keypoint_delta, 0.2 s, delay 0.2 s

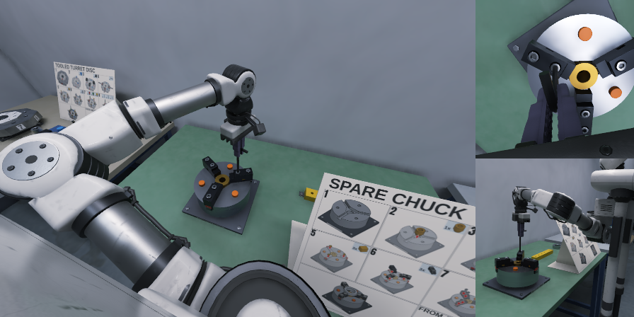R 3 355 399, 1 100 0, -63 0 -78, 8. Base. Camera 614, 0 70 72, 100 0 0

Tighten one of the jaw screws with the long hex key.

R500501500496500493504500507 B500500500
